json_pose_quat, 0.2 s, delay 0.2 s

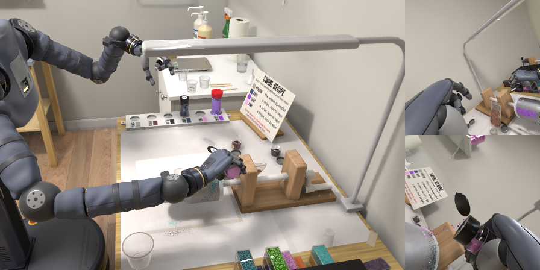R 738 -354 180, 79 15 -59, 43 55 72, 0, tips 16 39 121, 21 49 123, 4 42 120, -13 48 122, -29 46 108. L 558 -18 332, 33 -52 -79, -74 38 -56, 47, tips 15 -4 123, 15 -89 124, 6 -43 74, -10 -41 66, -21 -39 60. Base. Camera 479 -1081 811, 17 81 -56, 98 -19 3
{"right": {"position": [0.738, -0.354, 0.180], "rotation": [0.363, 0.391, 0.801, 0.272], "gripper": 0.000, "thumb": [0.016, 0.039, 0.121], "index": [0.021, 0.049, 0.123], "middle": [0.004, 0.042, 0.120], "ring": [-0.013, 0.048, 0.122], "little": [-0.029, 0.046, 0.108]}, "left": {"position": [0.558, -0.018, 0.332], "rotation": [0.020, -0.451, 0.831, -0.325], "gripper": 0.047, "thumb": [0.015, -0.004, 0.123], "index": [0.015, -0.089, 0.124], "middle": [0.006, -0.043, 0.074], "ring": [-0.010, -0.041, 0.066], "little": [-0.021, -0.039, 0.060]}, "base": [0.000, 0.000, 0.000]}

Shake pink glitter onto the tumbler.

{"right": {"position": [0.709, -0.356, 0.179], "rotation": [0.380, 0.380, 0.804, 0.256], "thumb": [0.014, 0.065, 0.110], "index": [0.020, 0.036, 0.117], "middle": [0.005, 0.040, 0.119], "little": [-0.024, 0.043, 0.106]}, "left": {"index": [0.015, -0.089, 0.125], "ring": [-0.010, -0.041, 0.065]}}
